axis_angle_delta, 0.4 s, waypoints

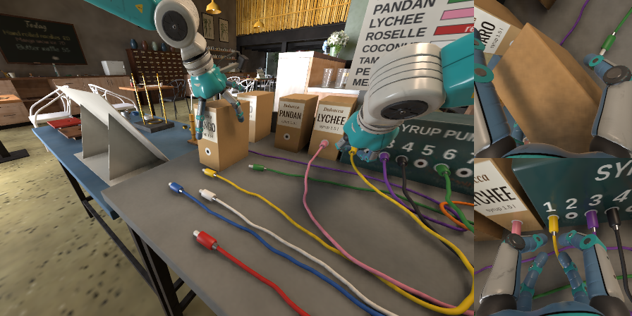R 618 -56 88, 75 -4 -66, -59 -48 -64, 25, tips 0 -19 123, 19 0 123, 0 19 123, -19 0 123. L 560 273 139, 49 -12 -87, -25 -97 -1, 102, tips 0 57 123, 96 0 109, 0 -58 123, -97 0 108. Base. Head 26 28. Camera 159 40 247, 80 39 -46, 44 -90 0

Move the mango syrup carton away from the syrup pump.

right position: 0.0 0.0 0.0; gripper: 2.5; thumb: 0.0 0.1 0.0; index: 0.0 0.0 0.0; middle: 0.0 0.0 -0.1; ring: 0.0 0.0 0.0
left position: 0.0 0.0 0.0; gripper: 8.9; thumb: 0.0 -0.4 0.0; index: 0.1 0.0 0.0; middle: 0.0 0.9 0.0; ring: 0.0 0.0 0.0
head: -0.1 0.0
